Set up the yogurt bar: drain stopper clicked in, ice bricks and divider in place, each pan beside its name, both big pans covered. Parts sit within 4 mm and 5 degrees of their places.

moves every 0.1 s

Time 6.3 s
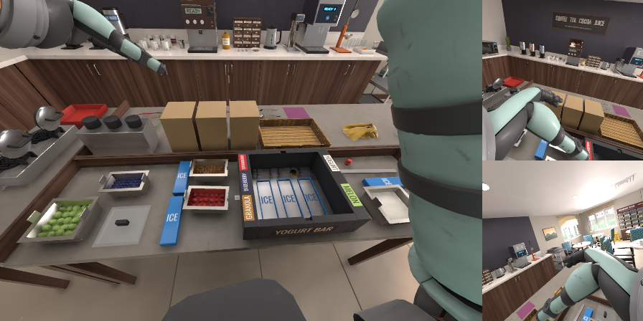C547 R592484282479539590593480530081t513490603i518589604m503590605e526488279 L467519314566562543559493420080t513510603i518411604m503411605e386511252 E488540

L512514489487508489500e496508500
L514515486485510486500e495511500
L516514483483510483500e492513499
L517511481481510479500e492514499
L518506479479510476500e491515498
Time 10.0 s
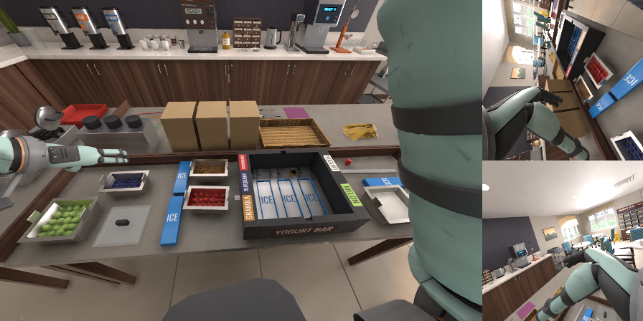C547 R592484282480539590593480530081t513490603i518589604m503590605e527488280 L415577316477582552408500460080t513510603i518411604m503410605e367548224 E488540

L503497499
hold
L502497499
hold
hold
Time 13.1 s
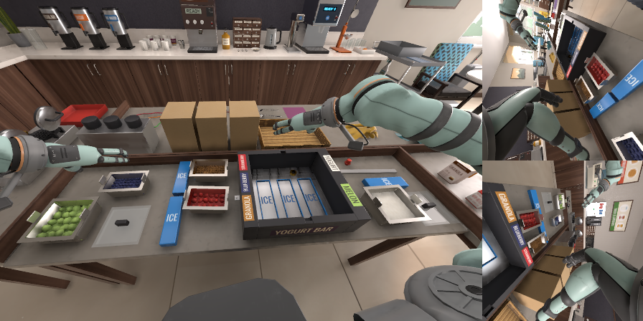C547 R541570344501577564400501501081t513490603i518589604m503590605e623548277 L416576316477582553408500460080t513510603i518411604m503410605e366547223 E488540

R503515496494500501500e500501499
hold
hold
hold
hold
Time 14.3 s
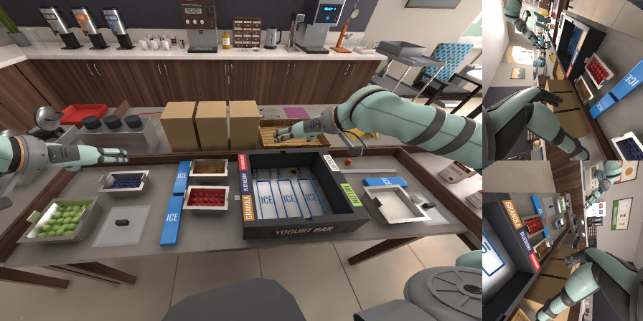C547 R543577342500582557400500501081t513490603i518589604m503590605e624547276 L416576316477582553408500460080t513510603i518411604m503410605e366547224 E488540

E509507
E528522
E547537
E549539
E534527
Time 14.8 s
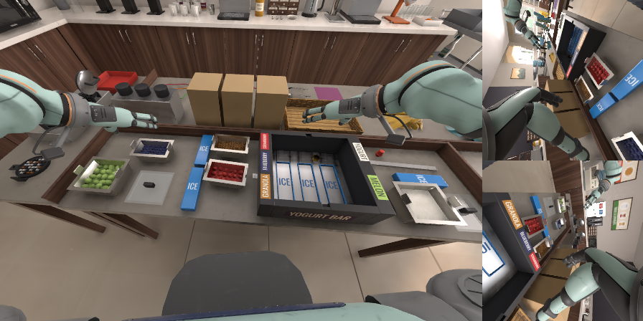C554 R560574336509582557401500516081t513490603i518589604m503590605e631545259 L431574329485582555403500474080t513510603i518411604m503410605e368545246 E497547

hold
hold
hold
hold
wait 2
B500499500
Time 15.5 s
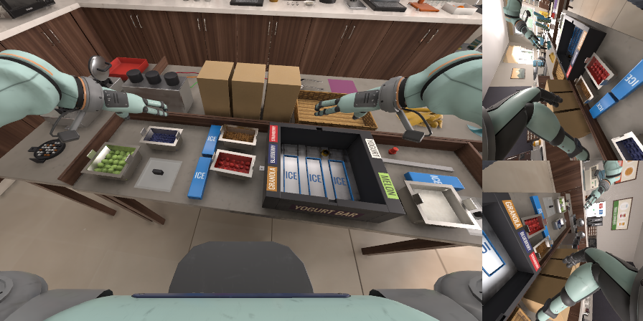C557 R566573333512582556402500522081t513490603i518589604m503590605e632543252 L437573334489582556402500480080t513510603i518411604m503410605e369544254 E500550

B500495498
B501488495
B501480492
B501473489
B502466486
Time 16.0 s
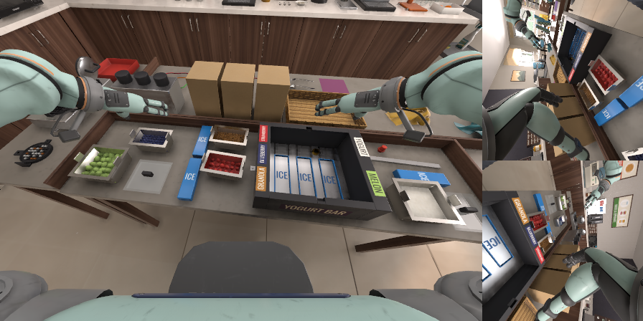C557 R567573333512582556402500522081t513490603i518589604m503590605e634543251 L437573334489582556402500480080t513510603i518411604m503410605e371544254 E500550

L503498498 B502459483
B502453481
B502448479
B503443477
B503439475
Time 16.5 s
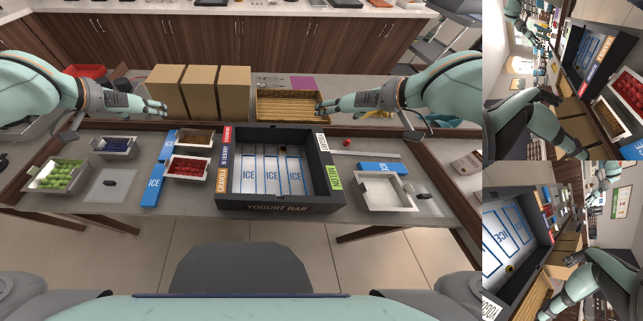C557 R567573333512582556402500522081t513490603i518589604m503590605e629543253 L437573334489582556402500480080t513510603i518411604m503410605e366544252 E500550

B502436473
B502433472
B503430472
B503429472
B502430471
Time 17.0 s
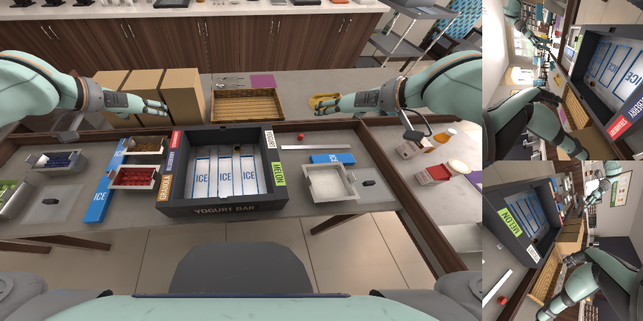C557 R566573333512582556402500522081t513490603i518589604m503590605e628543253 L437573334488582556402500480080t513510603i518411604m503410605e365543252 E500550

B502431471
B503432472
B503434473
B502437474
B502441476
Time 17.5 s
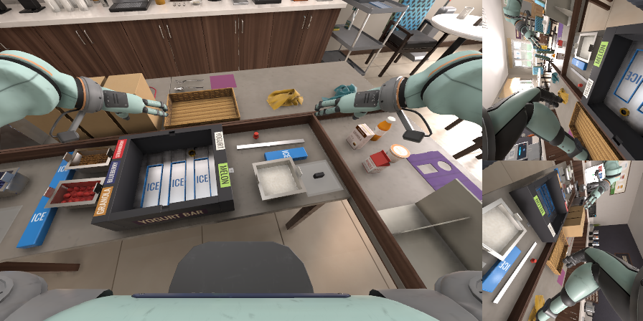C557 R566573333512582556402499522081t513490603i518589604m503590605e628543252 L436573334488582556402500480080t513510603i518411604m503410605e365543252 E500550

B502446478
B502451480
B502456482
B502463485
B502470488
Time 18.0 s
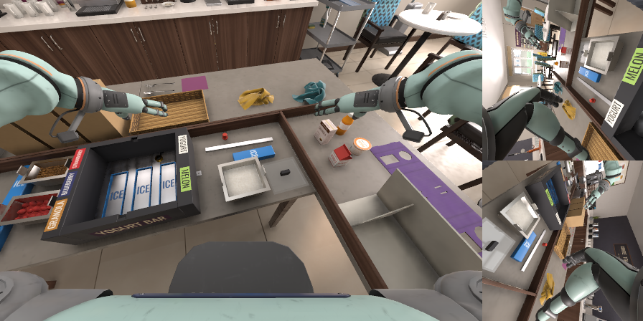C557 R566573333512582556402499522081t513490603i518589604m503590605e629543252 L436573334488582556402500480080t513510603i518411604m503410605e366543253 E500550

B501477491
B501484494
B501492496
hold
hold
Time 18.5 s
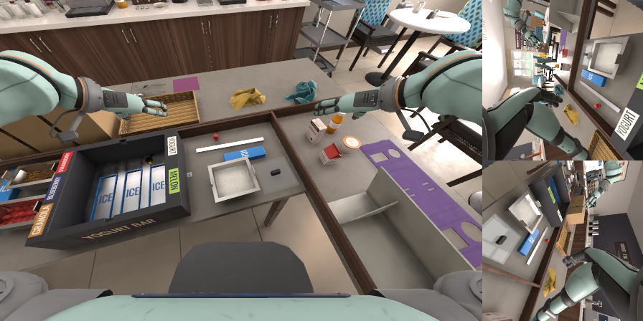C557 R566573333512582556402499522081t513490603i518589604m503590605e631544252 L436573334488582556402500480080t513510603i518411604m503410605e368543254 E500550

hold
hold
hold
hold
hold
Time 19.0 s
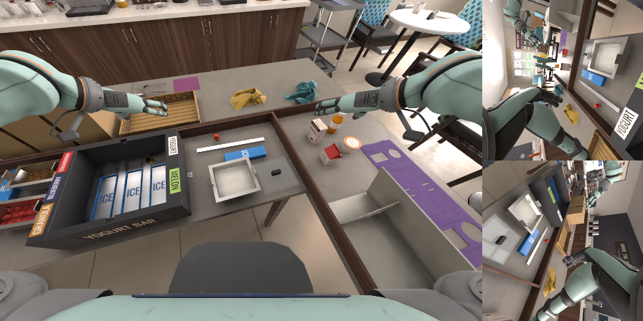C557 R566573333512582556402500522081t513490603i518589604m503590605e632543252 L437573334488582556402500480080t513510603i518411604m503410605e369544254 E500550

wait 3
Li501500500
Lm501500500
Li502500500m502500500
hold
hold
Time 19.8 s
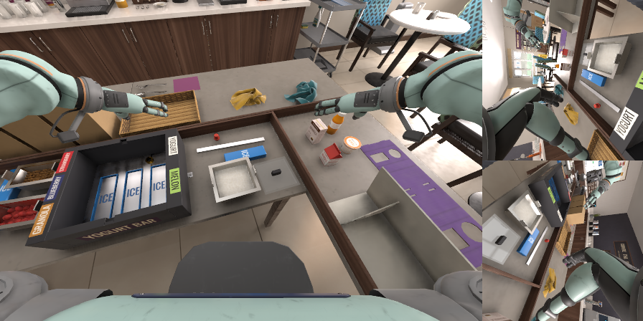C557 R566573333512582556402500522081t513490603i518589604m503590605e632543252 L437573334488582556402500480080t513510603i520411604m505410605e369544254 E500550

hold
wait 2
L503503503499498499500t500495501i500508501m500506500
L507510509498495499500t500489501i500514501m500511500
L513519518497492498500t500488501i500513500m500512500
L519527525496488496500t500488500i500511500m500512500
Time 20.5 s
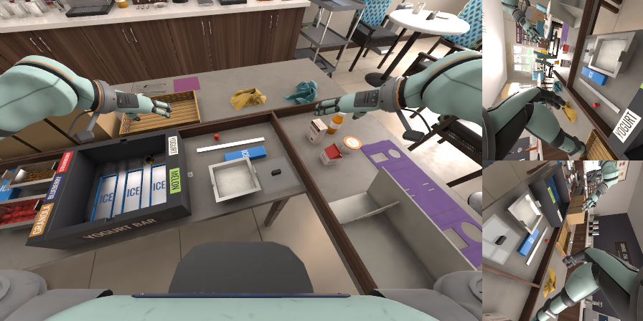C557 R566573333512582556402500522081t513490603i518589604m503590605e632544252 L440578338486584553404501473066t513501605i520424605m505420605e371549261 E500550

L522532529495486496500t500489500i500511500m500512500
L522533531495485496500t500489500i500505500m500511500
L523533531495485496500t500495500i500505500m500505500
L523534530495485496500t500496500m500504500
L523534530495485495500t500499500i500501500m500501500
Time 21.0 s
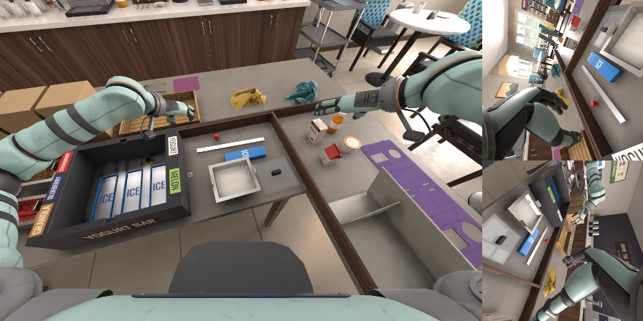C557 R566573333512582556402500522081t513490603i518589604m503590605e632543251 L451595353481590540413504450043t513489605i520434605m505433605e386566279 E500550

L522534531495485495500t500495500i500502500m500503500
L522535531494485496500t500500499i500501500m500501500
L521535531495485496500t500496499i500503499m500503499
L520537530495485495500t499500500i501500500m500499500
L519538528495485495500i500499500m500499500
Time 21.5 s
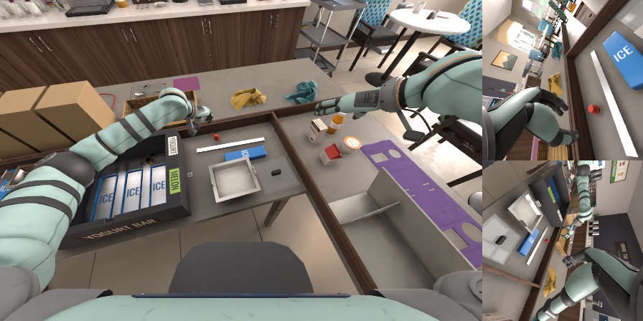C557 R566573333512582556402500522081t513490603i518589604m503590605e632543251 L464617372480596521433503426036t513485604i520437605m505436605e407578291 E500550

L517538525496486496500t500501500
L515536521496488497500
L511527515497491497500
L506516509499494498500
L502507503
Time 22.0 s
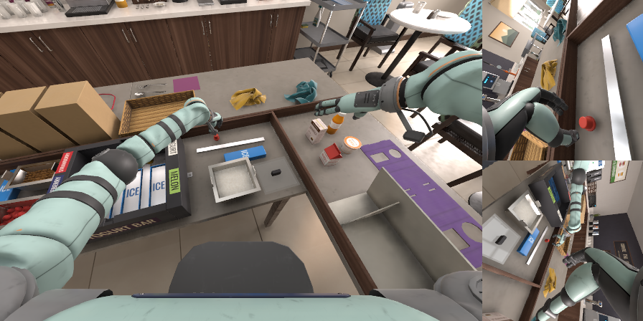C557 R566573333512582556402500522081t513490603i518589604m503590605e632543251 L471634382482598510449500414038t513486604i520435605m505435605e426582297 E500550

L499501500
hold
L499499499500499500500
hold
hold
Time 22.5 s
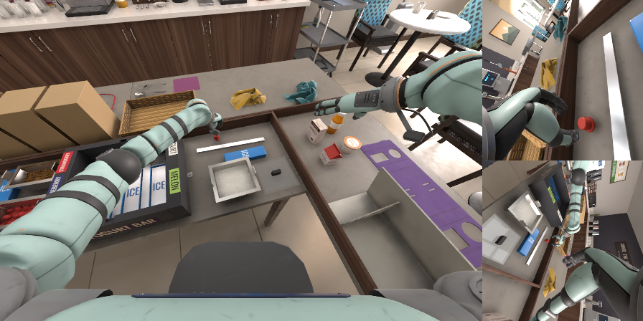C557 R566573333512582556402500522081t513490603i518589604m503590605e632543251 L472635382482598510450500413038t513486604i520435605m505435605e427582297 E500550

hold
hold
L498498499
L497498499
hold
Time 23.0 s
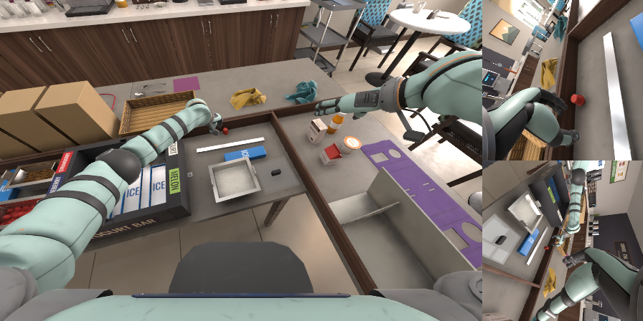C557 R566573333512582556402500522081t513490603i518589604m503590605e632543251 L471635382482598510450500413038t513486604i520435605m505435605e427582297 E500550

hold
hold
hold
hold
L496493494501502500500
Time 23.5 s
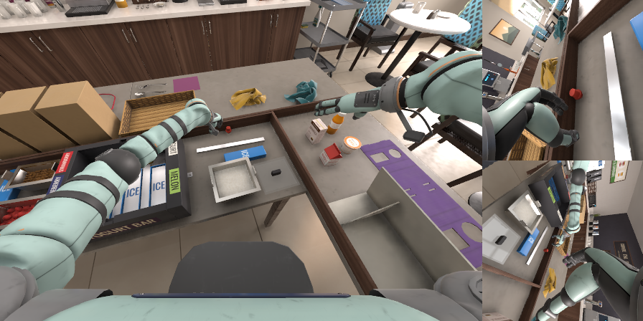C557 R566573333512582556402500522081t513490603i518589604m503590605e632543251 L471635382482598511450500413038t513486604i520435605m505435605e427582297 E500550

L493487489502505501500
L487478481503508502500
L482469474505512503500
L479464470506514504500
L478463468505514504500
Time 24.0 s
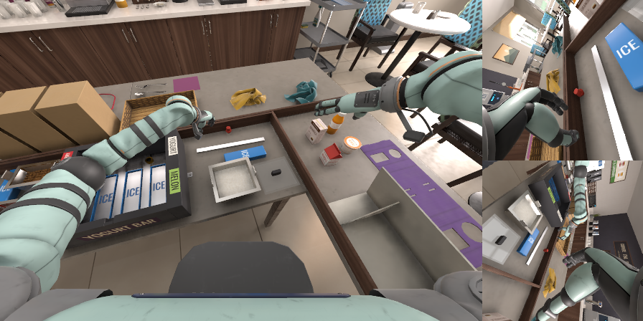C557 R566573333512582556402500522081t513490603i518589604m503590605e632543251 L464622372480596522436504423038t513486604i520435605m505435605e408581290 E500550

L478462468505515505500
L478462468505515505500
L478462468505515504500
L478461468505515504500
L478462468505515504500
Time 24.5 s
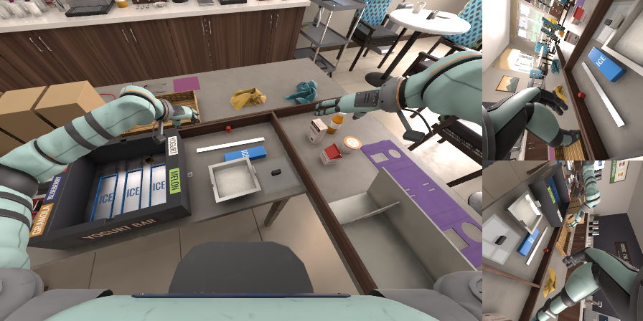C557 R566573333512582556402500522081t513490603i518589604m503590605e632543251 L451600354481590539415505447038t513486604i520435605m505435605e386569279 E500550

L478462468505515504500
L478461469505515504500
L478462469505514504500
L479464470505514504500
L481466472505513504500
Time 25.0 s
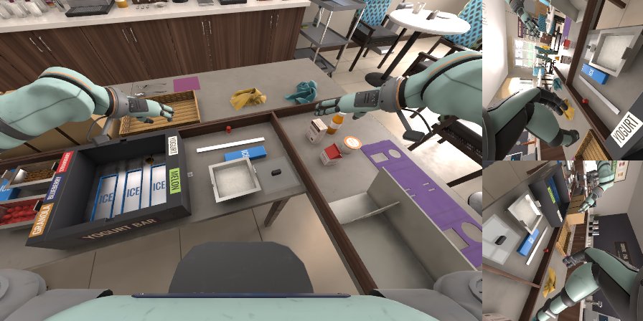C557 R566573333512582556402500522081t513490603i518589604m503590605e632543251 L441582339486584552405502470038t513486604i520435605m505435605e372551261 E500550

L486474479504510503500
L491483488502506502500
L495491495
L498497498500501500500
hold
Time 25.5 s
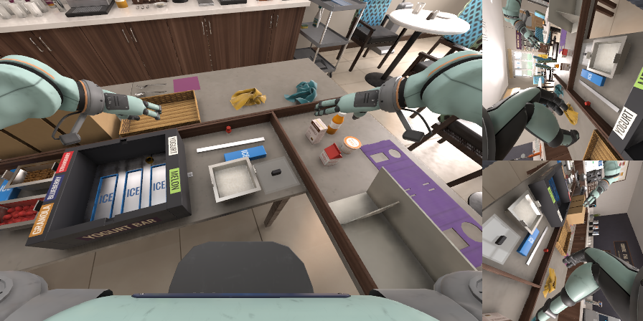C557 R566573333512582556402500522081t513490603i518589604m503590605e632544252 L436574334489582557402500480038t513486604i520435605m505435605e369542253 E500550

hold
B500500499
B501499492
B502498479
B503496465
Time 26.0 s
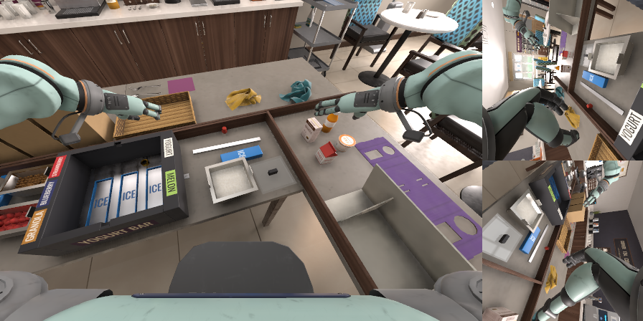C557 R566573333512582556402500522081t513490603i518589604m503590605e632544254 L436574334489582557402501480038t513486604i520435605m505435605e369542251 E500550

B504494452
B505493442
B505492434
B505491429
B505491428
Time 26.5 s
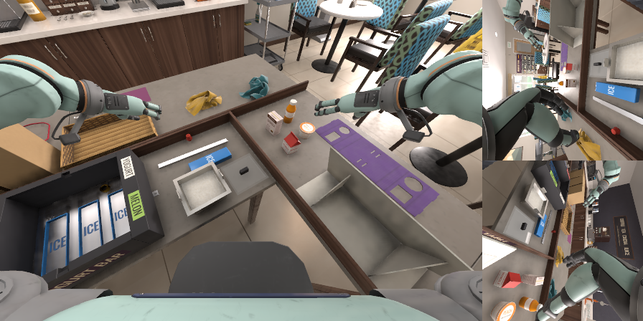C557 R566573333512582556402500522081t513490603i518589604m503590605e631543255 L436574334489582556402500480038t513486604i520435605m505435605e367542249 E500550

B505492431
B505492436
B505493444
B504495455
B503497469
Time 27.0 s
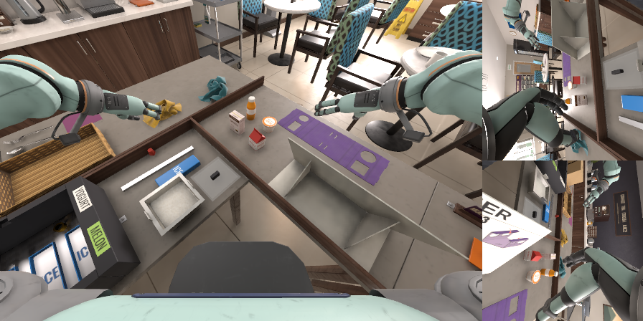C557 R566573333512582556402499522081t513490603i518589604m503590605e631543253 L436574334489582556402500480038t513486604i520435605m505435605e368542251 E500550

B501498483
hold
hold
hold
hold
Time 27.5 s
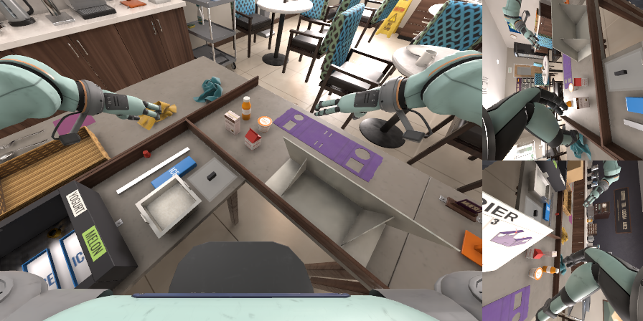C557 R566573333512582556402500522081t513490603i518589604m503590605e632543252 L436574334489582557402500480038t513486604i520435605m505435605e369542253 E500550

hold
hold
hold
hold
L495504501499499500500
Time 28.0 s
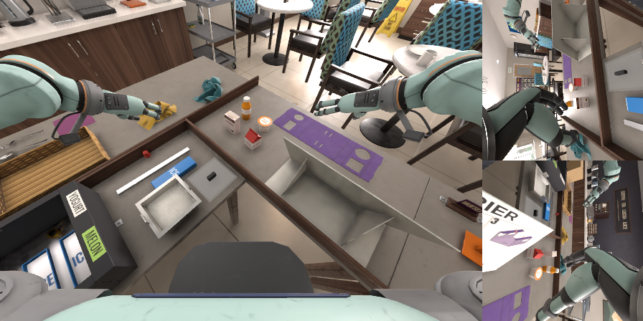C557 R566573333512582556402500522081t513490603i518589604m503590605e632543252 L436574334489582556402500480038t513486604i520435605m505435605e369542253 E500550

L489511505498498499500
L481520509496496498500
L473529513494495498500
L468534515493494497500
L467536516492493497500
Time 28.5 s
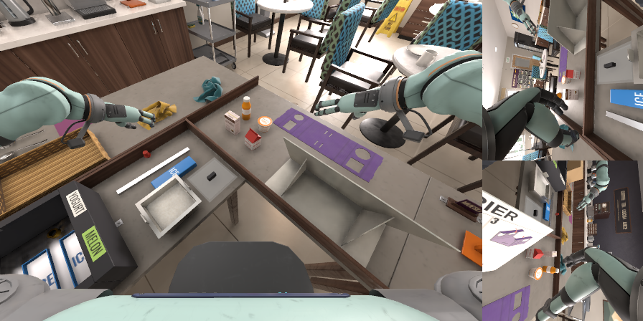C557 R566573333512582556402500522081t513490603i518589604m503590605e632544252 L423590341488588546404502471038t513486604i520435605m505435605e368548253 E500550

L467536516492493498500
L467536516493493498500
L467536516493494497500
L467536516492494497500
L469538516492493498500
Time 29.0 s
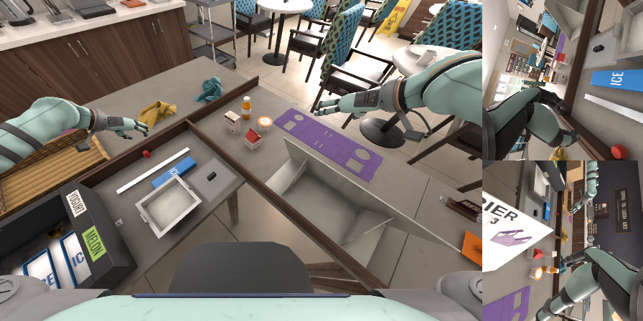C557 R566573333512582556402500522081t513490603i518589604m503590605e632543252 L404611350489595530408502460038t513486604i520435605m505435605e371561258 E500550

L471540515493493499500
L474539513494494498500
L478537511494494498500
L485528508496496499500
L491517505498497500500
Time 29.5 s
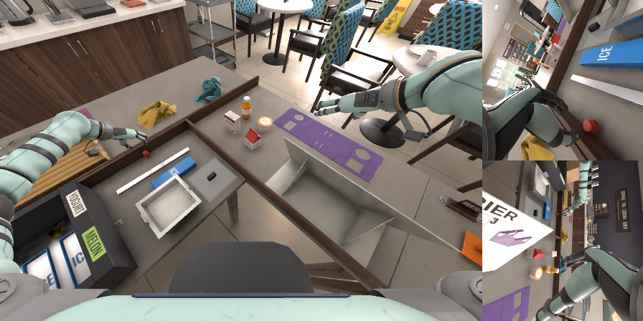C557 R566573333512582556402500522081t513490603i518589604m503590605e632543251 L393630355491598519412501452038t513486604i520435605m505435605e379573266 E500550

L496507502
hold
hold
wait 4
L501498499
hold
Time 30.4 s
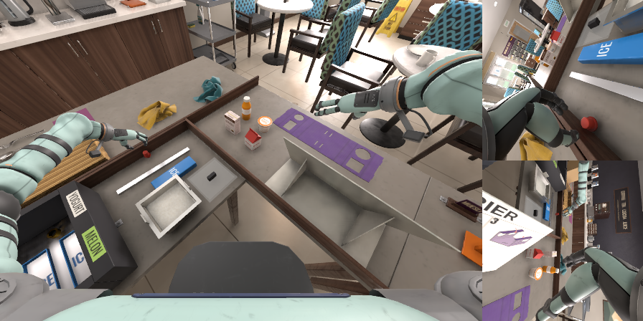C557 R566573333512582556402500522081t513490603i518589604m503590605e632543251 L392632356490598519413500450038t513486604i520435605m505435605e380574268 E500550

hold
L500502500499500500500
L500506500
L501510500
L501514500
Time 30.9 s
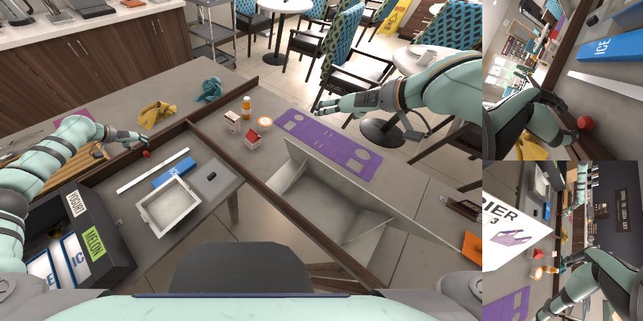C557 R566573333512582556402500522081t513490603i518589604m503590605e632543251 L392636356490598518413500450038t513486604i520435605m505435605e382576269 E500550

L501521499
L500524499
L500519499
L500512499
L500505498
